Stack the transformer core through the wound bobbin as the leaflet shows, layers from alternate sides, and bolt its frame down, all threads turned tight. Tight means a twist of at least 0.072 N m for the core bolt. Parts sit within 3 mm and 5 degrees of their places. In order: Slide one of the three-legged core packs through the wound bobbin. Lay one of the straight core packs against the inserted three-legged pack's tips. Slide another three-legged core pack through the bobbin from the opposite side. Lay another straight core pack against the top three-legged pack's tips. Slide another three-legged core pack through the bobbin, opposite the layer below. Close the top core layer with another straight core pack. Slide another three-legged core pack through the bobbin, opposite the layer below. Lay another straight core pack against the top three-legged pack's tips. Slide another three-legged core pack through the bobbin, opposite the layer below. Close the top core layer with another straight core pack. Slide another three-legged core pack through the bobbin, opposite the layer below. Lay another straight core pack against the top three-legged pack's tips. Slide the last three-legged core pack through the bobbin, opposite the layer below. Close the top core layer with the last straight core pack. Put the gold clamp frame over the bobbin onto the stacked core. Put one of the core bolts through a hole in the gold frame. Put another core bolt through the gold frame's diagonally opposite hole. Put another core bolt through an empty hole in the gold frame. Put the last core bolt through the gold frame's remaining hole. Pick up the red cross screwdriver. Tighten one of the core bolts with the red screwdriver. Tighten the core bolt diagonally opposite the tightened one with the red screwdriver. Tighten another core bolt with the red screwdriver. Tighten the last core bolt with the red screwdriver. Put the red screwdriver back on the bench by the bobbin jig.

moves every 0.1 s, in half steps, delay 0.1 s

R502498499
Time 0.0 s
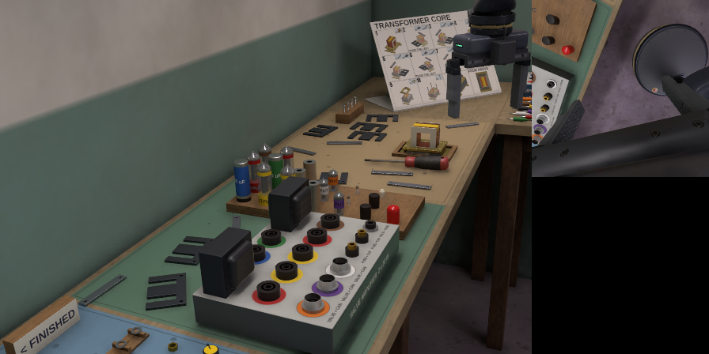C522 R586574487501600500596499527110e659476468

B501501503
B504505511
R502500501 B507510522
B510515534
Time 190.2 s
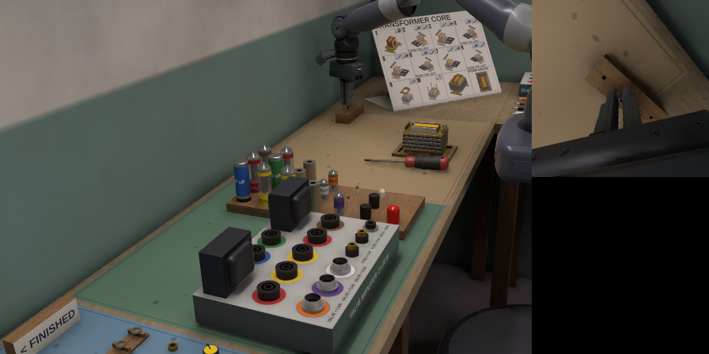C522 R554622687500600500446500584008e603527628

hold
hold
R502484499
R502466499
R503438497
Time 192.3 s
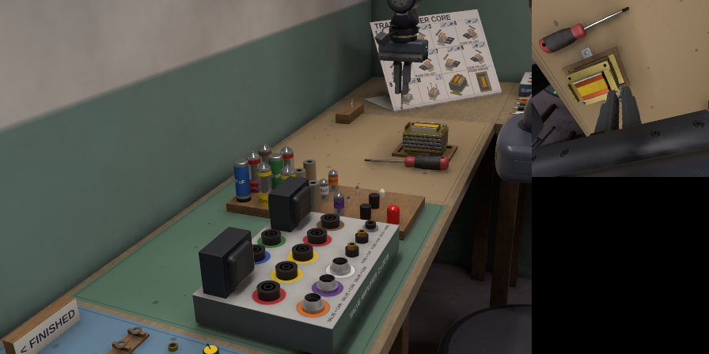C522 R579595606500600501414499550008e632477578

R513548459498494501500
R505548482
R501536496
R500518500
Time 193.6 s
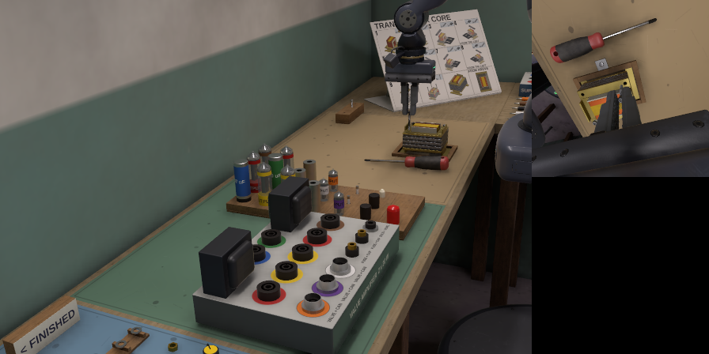C522 R580606599501600499411501546008e626479578

R499506502
R500508500
R502510499
R502512499
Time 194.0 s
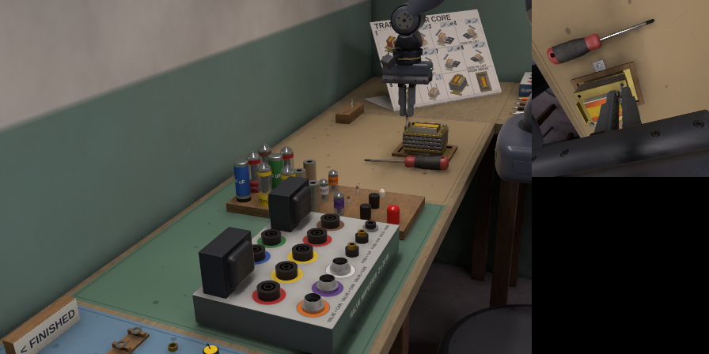C522 R580607599501600499411502546008e624480579

R502514501
R502512501
hold
hold
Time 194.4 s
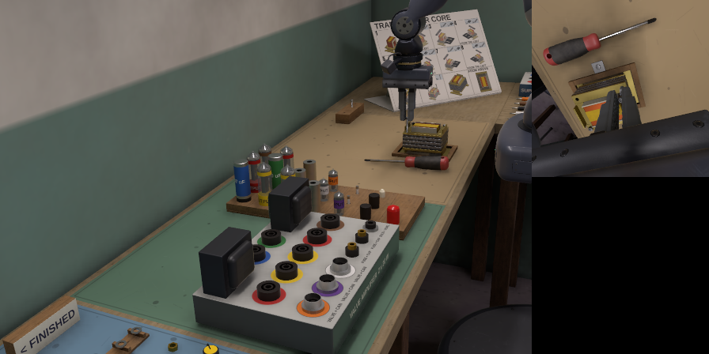C522 R580610599501600499411502546008e623481580

R500500500
hold
R502504499
R502510499
R502516499
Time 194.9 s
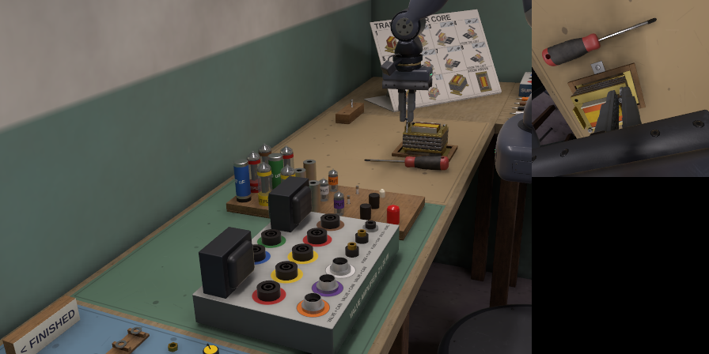C522 R580611599501600499411502546008e622481580

R502520499
R502522501
R502520501
R502516499
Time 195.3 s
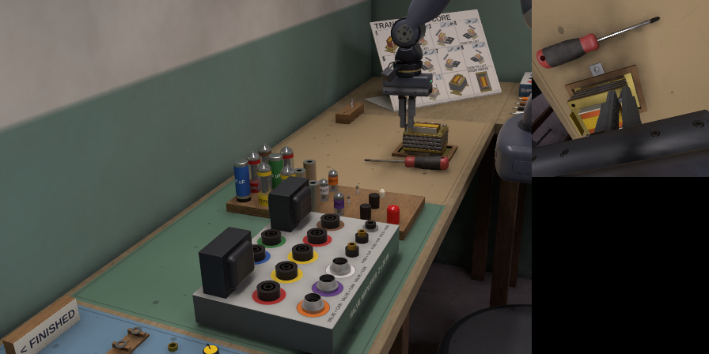C522 R580615599501600499411502546008e618483582

R500510500
R500506500
hold
hold
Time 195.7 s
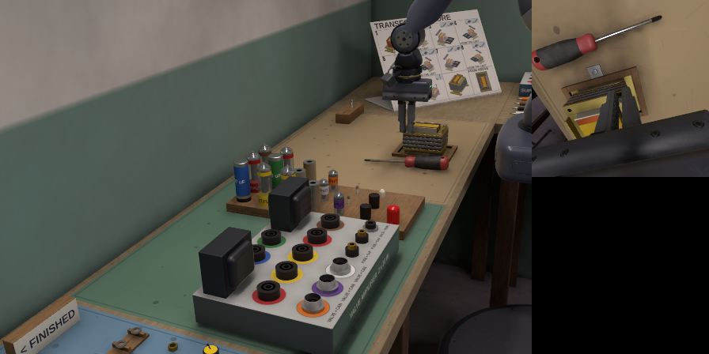C522 R580617599501600499411502546008e616484583

hold
R502498499500500500510
R502498499500500500508
hold
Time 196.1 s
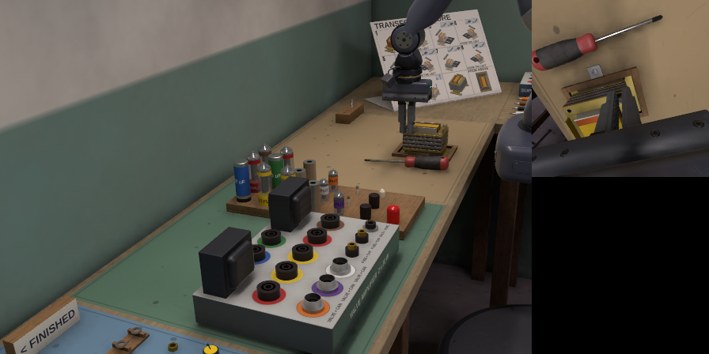C522 R580617599501600498411502546014e616484583

hold
R502492501
R502482501
R500468506
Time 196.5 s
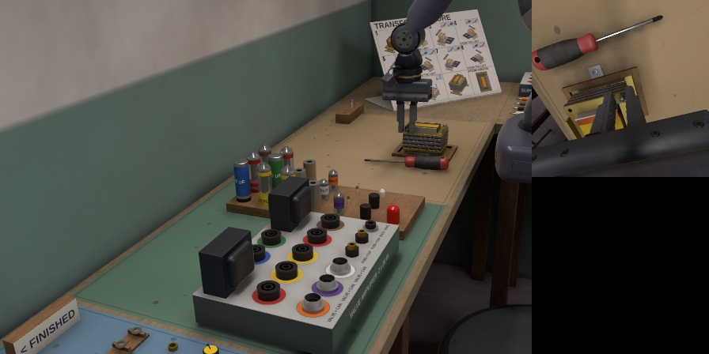C522 R580617599501600499411502546016e617484582

R497456519
R494462543500496500500
R487478570500494500500
R481490595500492500503
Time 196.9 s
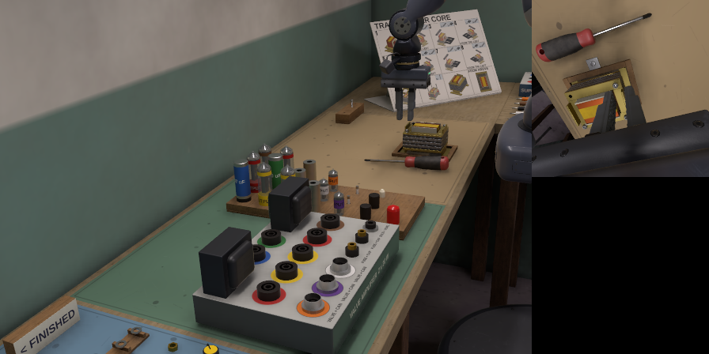C522 R579609603501600499411501545016e622481582

R478496612502492499500
R477496619502490499500
R478496621501490502500
R477496623501490502500
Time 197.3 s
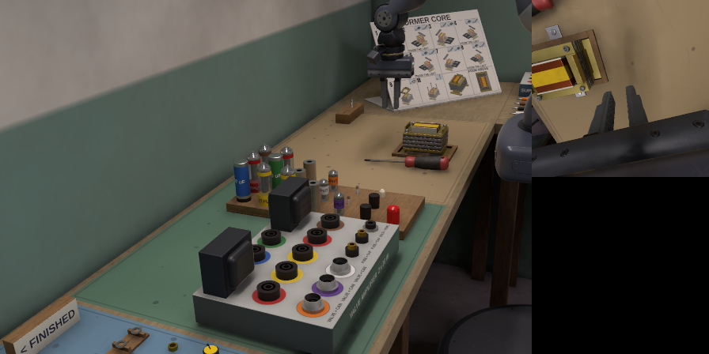C522 R574608626501600499408502539019e619486593

R476496621502490501500
R476496621502490501503
R476494621502492501500
R475494619502492499500
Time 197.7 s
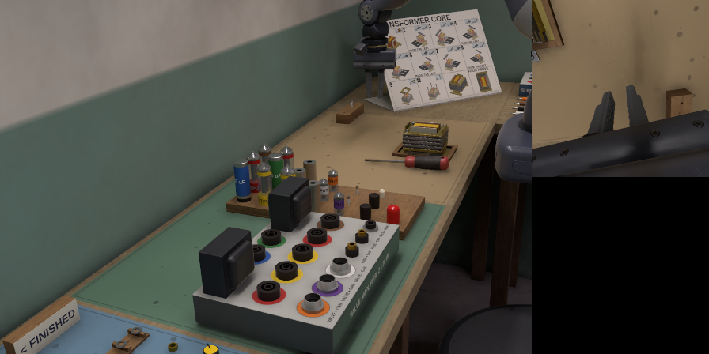C522 R568607653500600499405501532022e615495607

R475496619502490499500
R476496615502490501500
R479496610502492501500
R482504590502494501503
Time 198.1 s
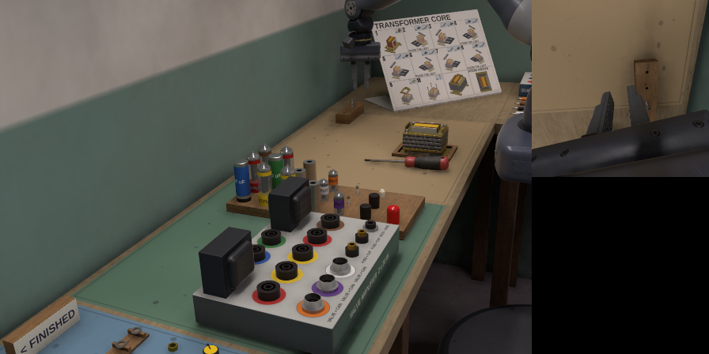C522 R561606682501600499403501525022e609514624

R485522565501494502500
R492530538
R497530518
R499518504502500501500
